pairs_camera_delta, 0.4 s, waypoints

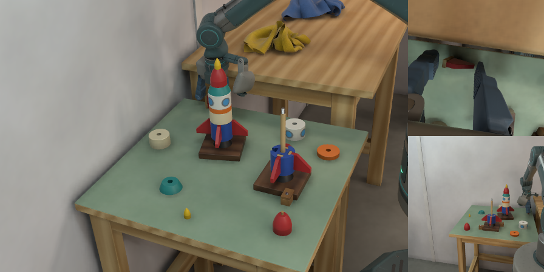R 55 -96 1627, 13 76 64, 82 28 -50, 70. Base. Camera 823, -7 -84 -54

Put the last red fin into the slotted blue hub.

position x=-1 y=+9 z=+9 rotation rx=-0.2 ry=-0.2 rz=+0.3 grip=-8 | base forward=+0 left=+0 turn_left=+0.0
